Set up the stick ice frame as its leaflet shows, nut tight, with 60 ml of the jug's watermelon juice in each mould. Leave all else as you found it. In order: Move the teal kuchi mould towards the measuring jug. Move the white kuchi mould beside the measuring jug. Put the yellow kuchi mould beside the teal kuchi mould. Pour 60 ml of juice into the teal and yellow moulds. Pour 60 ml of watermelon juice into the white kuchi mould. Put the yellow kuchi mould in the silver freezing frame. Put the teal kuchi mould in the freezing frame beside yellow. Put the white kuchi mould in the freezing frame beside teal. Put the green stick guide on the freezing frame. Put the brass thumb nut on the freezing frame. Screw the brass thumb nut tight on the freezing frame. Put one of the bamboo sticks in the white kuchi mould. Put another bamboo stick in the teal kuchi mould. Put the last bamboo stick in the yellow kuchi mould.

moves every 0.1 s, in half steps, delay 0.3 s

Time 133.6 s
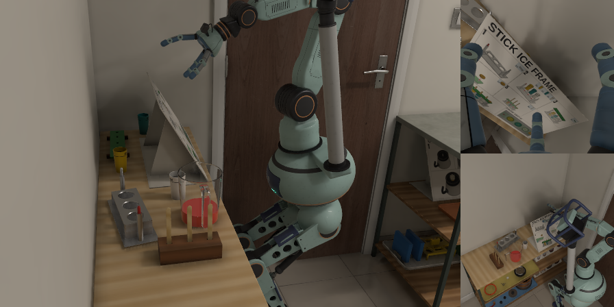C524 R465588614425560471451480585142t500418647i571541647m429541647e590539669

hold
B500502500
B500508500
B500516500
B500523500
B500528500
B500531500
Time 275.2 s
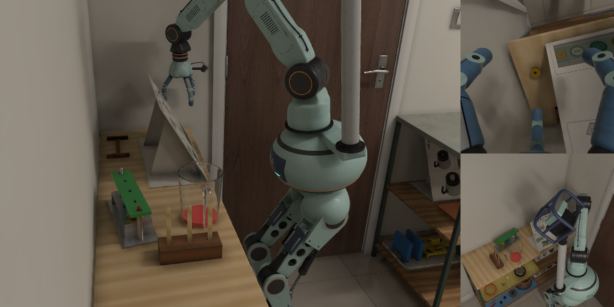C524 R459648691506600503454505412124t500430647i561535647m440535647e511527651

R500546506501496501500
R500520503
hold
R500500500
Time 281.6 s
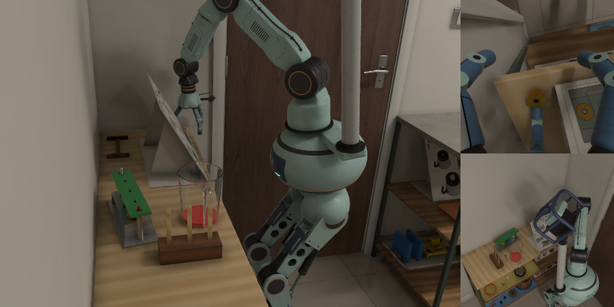C524 R468671693510599500452505412107t500436647i552530647m448530646e502539660

Rt500508500
Rt500501500i492495500m508495500
Rt500509500i481489498m519489498
Rt500519498i472484494m528484494
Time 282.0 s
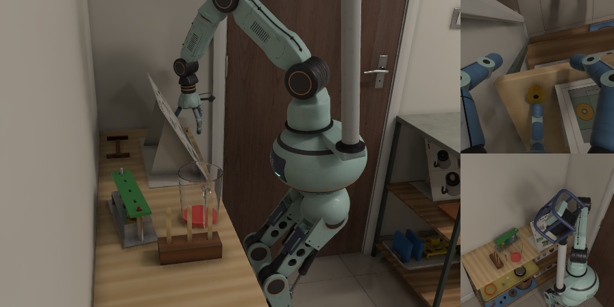C524 R468671693510599500452505412092t500445647i546527647m454527646e502539660

Rt500501500i506504500m494503500
Rt500494500
hold
hold
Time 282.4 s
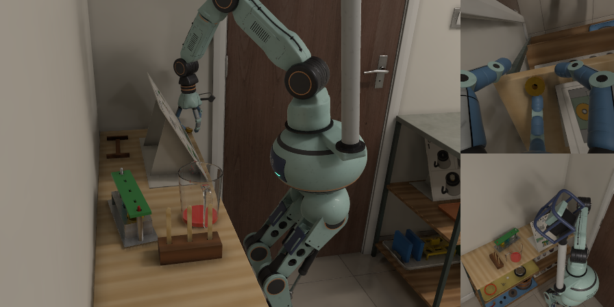C524 R468671693510599500452505412054t500458646i527516644m473516644e502539660

hold
Ri501500500
hold
hold
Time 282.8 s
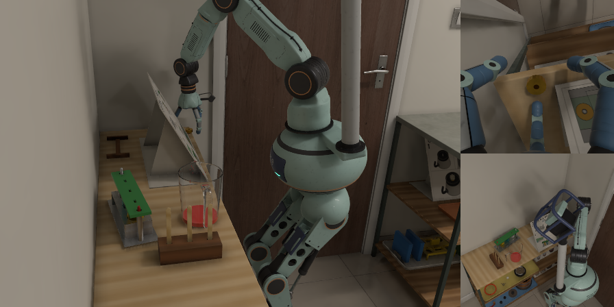C524 R468671693510599500452505412087t500448647i545526646m455526646e502539660

R494504500500486506500
R487508501500474511500
R486510500498470513500
R486510500498472510500
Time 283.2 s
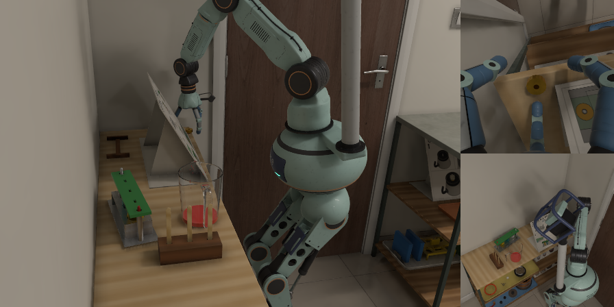C524 R467671693507600500458503409088t500448647i545526646m455526646e502539660

R493506501500482506500
hold
hold
Rt500506500i495497500m506497500
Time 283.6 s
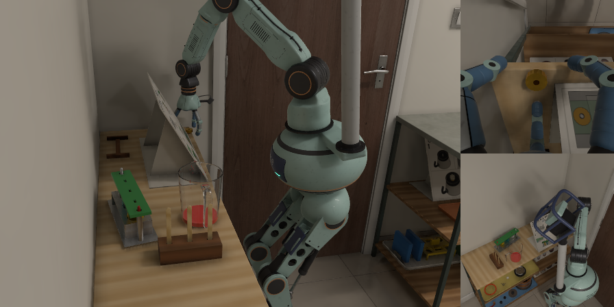C524 R464673693501600500474500404088t500448647i545526646m455526646e502539660

Rt500512500i489494500m511494500
Rt500512500m511494500
Rt500512500i490494500m510494500
Rt500512500i490494500m510494500
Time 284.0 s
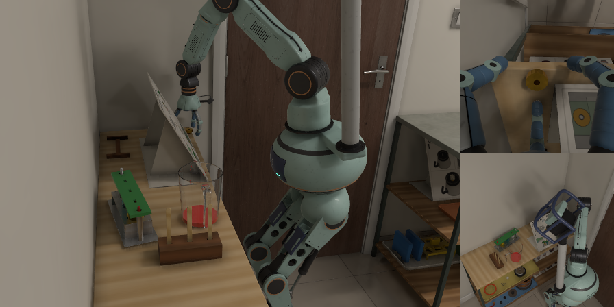C524 R465673693501600500473500404072t500457647i538522647m462522646e502539660

Rt500512500i490494500m510494500
Rt500512500i490494500m510494500
Rt500510500i490494500m510494500
Rt500505500i496498500m504498500
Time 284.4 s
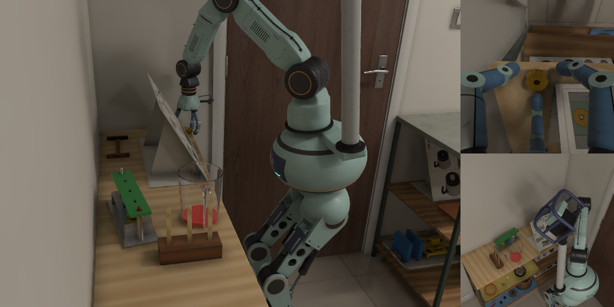C524 R465673693501600500473500404044t500471647i527515647m474515646e502539660

Rt500503500i495498500m504498500
Rt500503499i496498499m504498499
Rt500509496i489494495m511494495
Rt500514494i485491492m516491492
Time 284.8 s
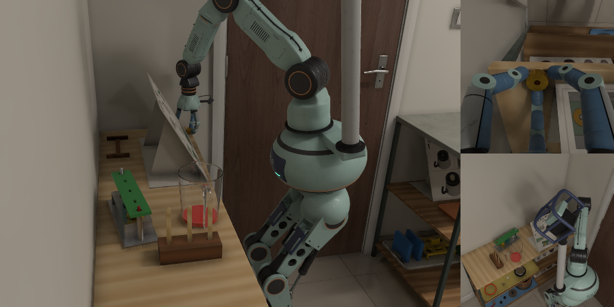C524 R465673693501600500473500404029t500479647i520512647m480511647e502539660

Rt500512495i487492493m514492493
Rt500508496i490494495m510494495
Rt500507497
Ri491494496
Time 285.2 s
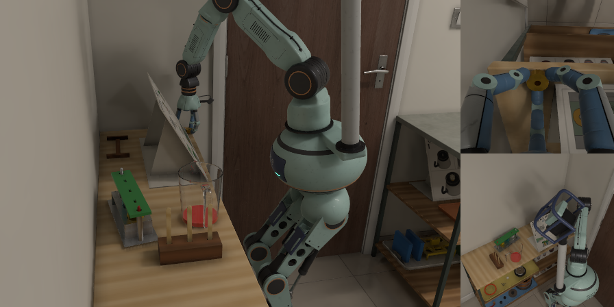C524 R465673693501600500473500404024t500481646i518510646m483511646e502539660

Rt500508497
hold
R500496500
R500482500
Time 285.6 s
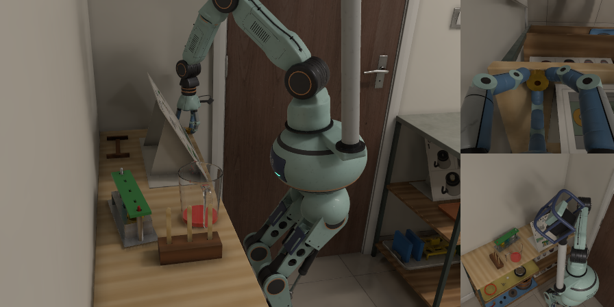C524 R465673693501600500473500404025t500480646i518510646m482510646e502539660

R501462499
R503438492499496501500
R505418482499494501500
R505408468500490500500t500510496i489494495m511493495
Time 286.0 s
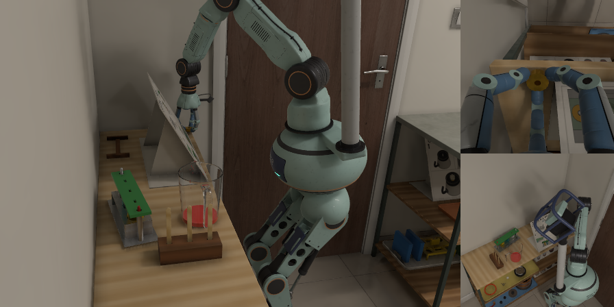C524 R465669693501600500473500404025t500480646i518510646m482510646e504536659

R503406456501486499500t500511495i487493493m512492493
R500408450500484500500m513492493
R500408448499484499500
R499410443499480499500
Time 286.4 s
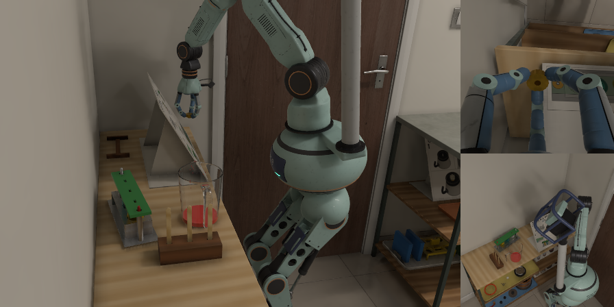C524 R465650687500600500481501402024t500481646i517510646m482510646e513525650

R496414438499478499500t500511495m514492493
R491420429499476499500
R486424425499472499500
R482432420499468499500
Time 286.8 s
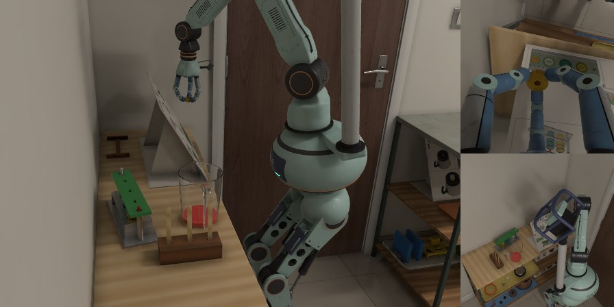C524 R465631675500600500495501400024t500481646i517510645m482510646e524515639

R478438416499466499500
R475442413497464500500
R474446412499462501500
R475448410500462500500
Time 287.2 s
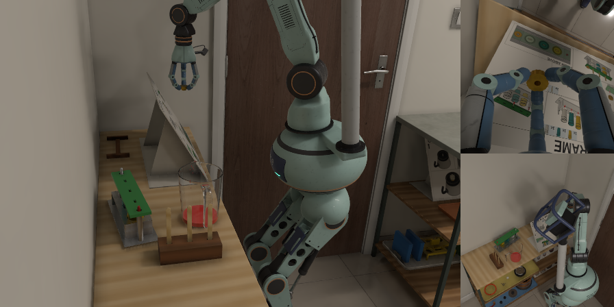C524 R460614655501600501521501402024t500481646i517510645m482510646e532511631

R474450409499462499500
R473458407497462500500
R473464405497460500500
R473470402497458500500
